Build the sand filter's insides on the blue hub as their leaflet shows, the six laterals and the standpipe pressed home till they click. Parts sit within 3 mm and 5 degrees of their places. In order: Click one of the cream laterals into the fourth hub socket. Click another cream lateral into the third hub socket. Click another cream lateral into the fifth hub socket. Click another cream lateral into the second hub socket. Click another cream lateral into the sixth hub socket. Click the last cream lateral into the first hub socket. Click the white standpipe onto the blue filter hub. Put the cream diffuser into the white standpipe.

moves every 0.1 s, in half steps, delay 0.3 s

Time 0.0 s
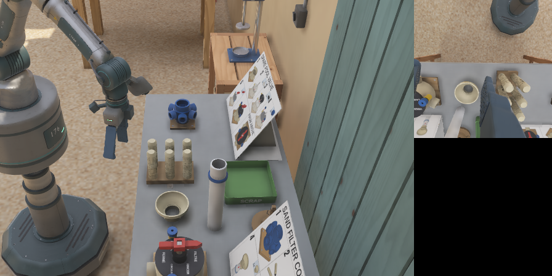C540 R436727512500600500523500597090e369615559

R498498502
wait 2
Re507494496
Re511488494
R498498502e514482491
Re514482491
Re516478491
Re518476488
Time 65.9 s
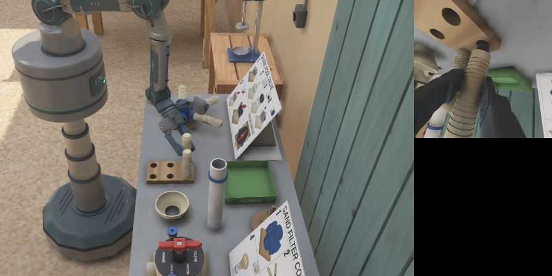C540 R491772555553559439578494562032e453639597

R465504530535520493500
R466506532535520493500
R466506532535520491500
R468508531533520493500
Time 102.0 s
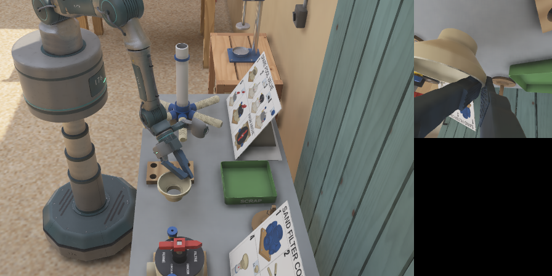C540 R491764515551563442574502568003e436632572

R502418587504494507500
R500418588503494505500
R500418588501494506500
R498420590501492506500
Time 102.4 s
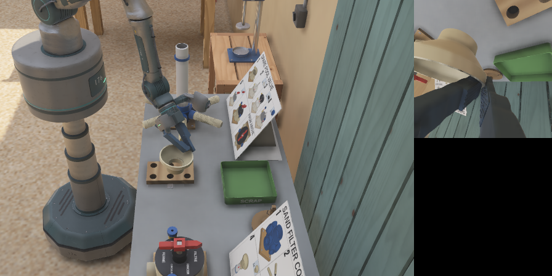C540 R492748532550567445571505570003e435614585

R498420590503492505500
R494420591503492504500
R494422591503492504500
R493424593503492504500
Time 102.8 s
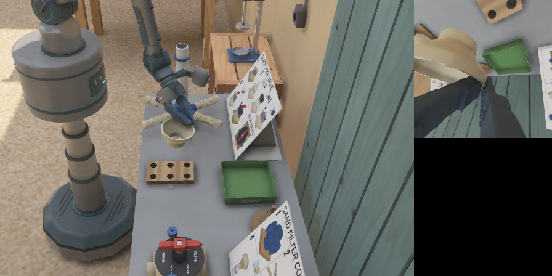C540 R492732549550569448568506573003e430598599

R491424594502490502500
R489426596502490502500
R487430597502488502500
R486432599502488500500
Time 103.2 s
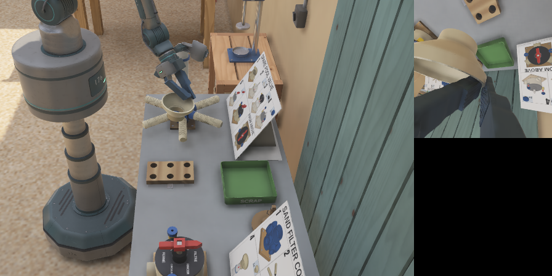C540 R491717568552571452564506577003e420584613

R484436599502488500500
R482438602504488497500
R480440602504486497500
R478440602504484497500
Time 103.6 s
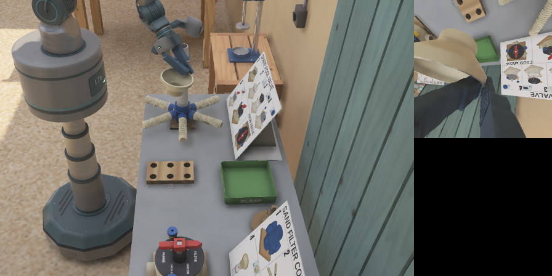C540 R488703587555571456557506582003e407574625

R478440602502484498500
R478442601504484497500
R477448597503484495500
R480456582503486495500
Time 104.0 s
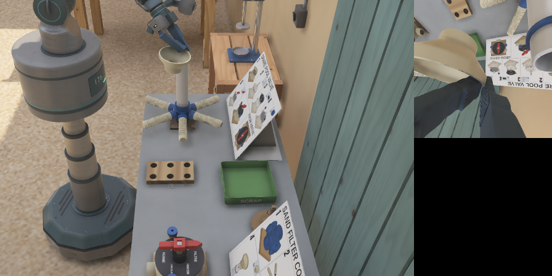C540 R484692607560571463550503587003e391568633

R484466562504490497500
R491480535502494500500
hold
hold
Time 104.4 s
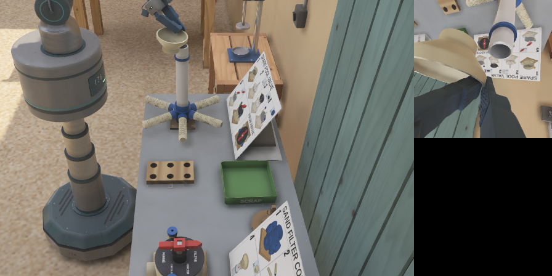C540 R481683624565569469542501591003e378565636

hold
hold
hold
hold
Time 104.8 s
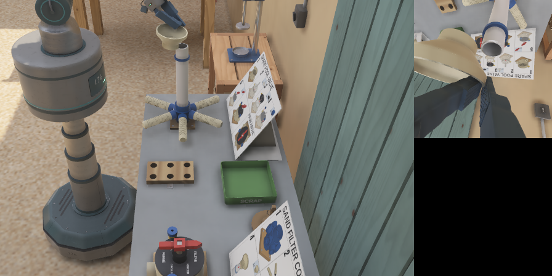C540 R481682625566570470541500591003e377565636

R496498499
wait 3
R509498516499500496500
R521500534498500490500
R535502552497500484500
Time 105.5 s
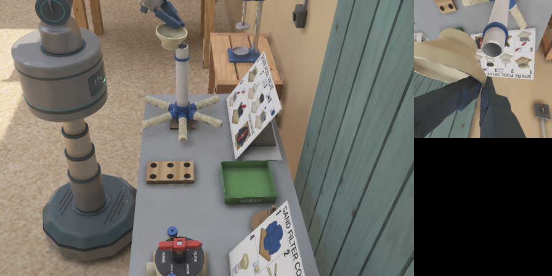C540 R480682625566569470541500591003e377565636

R541506559496500482500
R532512547497500486500
R516520527
R502520508499498496500
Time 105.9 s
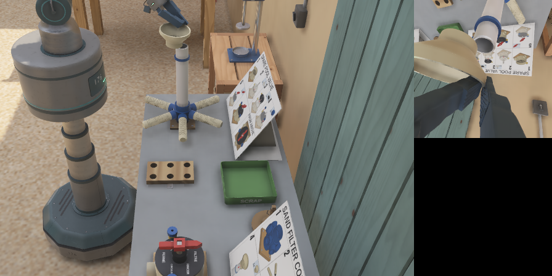C540 R486683633570564469541499591003e385567640

R498520500
R495522497
R498528498
R496532499
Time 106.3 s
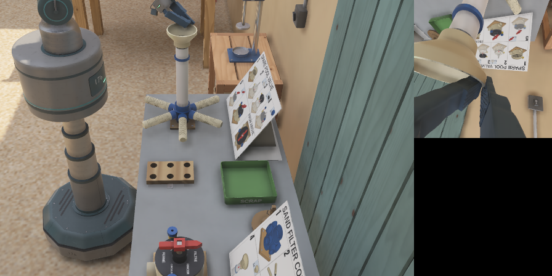C540 R489687638573560469541498591003e393569643

R498532498
R496530499
R496526499
R498518498
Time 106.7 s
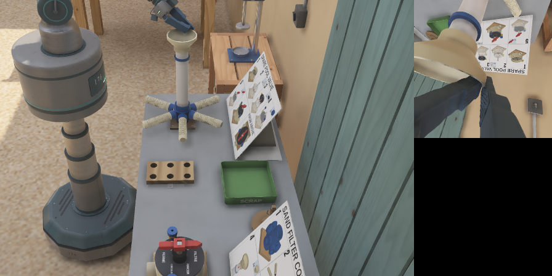C540 R489693638574560469540498591003e399571645

R498512498
hold
R496500499
hold
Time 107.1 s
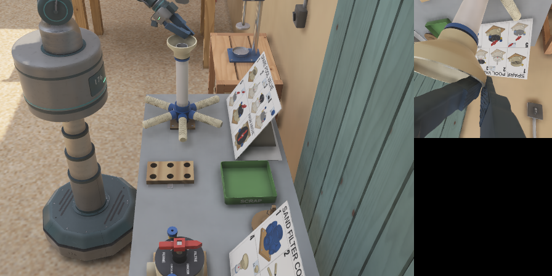C540 R489699638574560469540498591003e404574647

hold
hold
R497498496500500500511
hold
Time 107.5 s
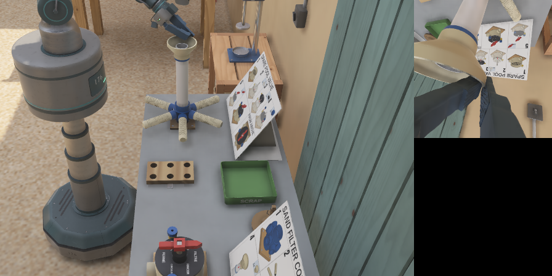C540 R489699638574560469540498591003e404574647

hold
R498498498
R498488500
R498472502
R495450505502500500540
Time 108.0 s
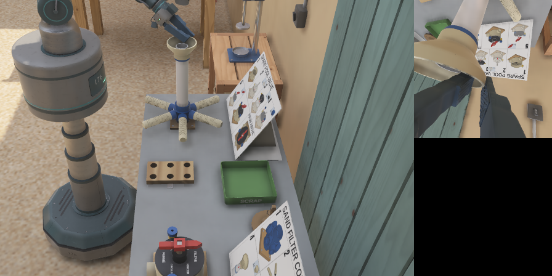C540 R489699638574560469540498591017e404574647

R487434509502500500540
R478418513500498500529
R469412517
R467418517500498500500
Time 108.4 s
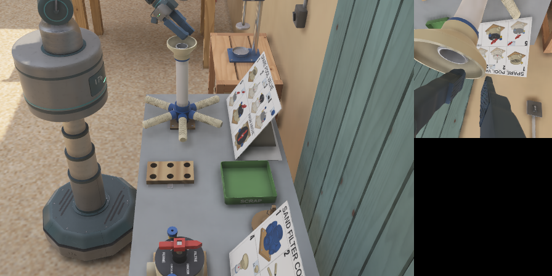C540 R489691639574560469540498591057e395570645

R472434514
R484456509500498500500
R493478504
hold
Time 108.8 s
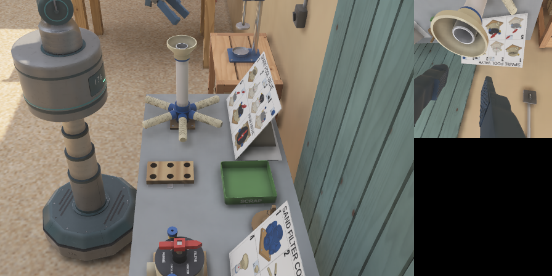C540 R483675643574560470539498592057e377565640

hold
hold
hold
hold
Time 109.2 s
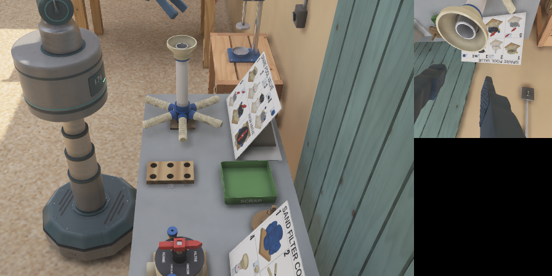C540 R482673643574560470539498592060e374564639

hold
hold
hold
hold
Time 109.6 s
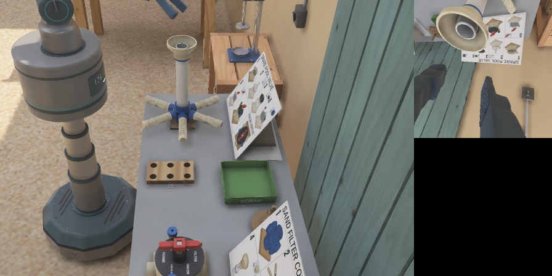C540 R482673643574560470539498592060e374564639

hold
R498498498
hold
hold
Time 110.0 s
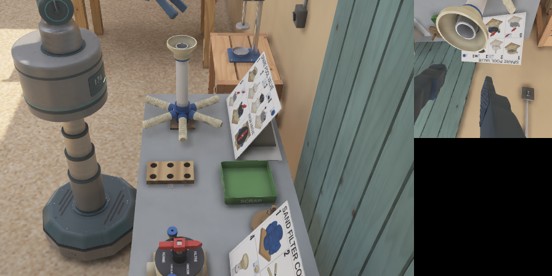C540 R482673643574560470539498592060e374564639

hold
hold
hold
hold
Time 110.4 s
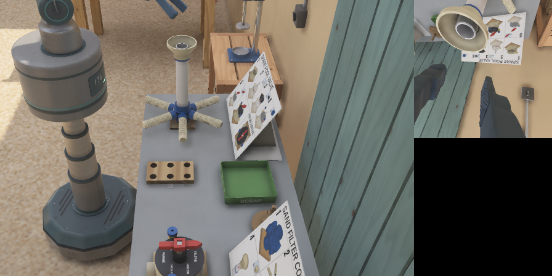C540 R482673643574560470539498592060e374564639

done
